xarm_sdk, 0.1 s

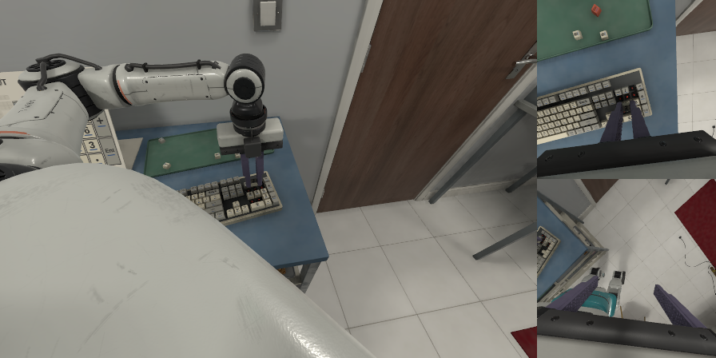R 314 -200 1265, 0 0 -100, 0 -100 0, 128. L 372 316 925, 0 1 -100, 79 -62 0, 17. Base. Head 41 49. Camera 129 51 1337, 50 44 -75, 66 -75 0
right.set_servo_cartesian([313.7, -200.4, 1265.2, 180.0, 0.0, 0.0])
right.set_gripper_position(850)
left.set_servo_cartesian([371.9, 315.6, 925.3, -179.8, -0.7, 51.8])
left.set_gripper_position(114)
base.move(0.0, 0.0, 0.0)
head.move(41.2, 48.7)

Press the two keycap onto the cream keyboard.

right.set_servo_cartesian([313.9, -200.2, 1265.2, 180.0, 0.0, 0.0])
left.set_servo_cartesian([363.8, 293.8, 916.2, -179.6, 0.0, 58.3])
left.set_gripper_position(60)
base.move(0.1, 0.0, 0.0)
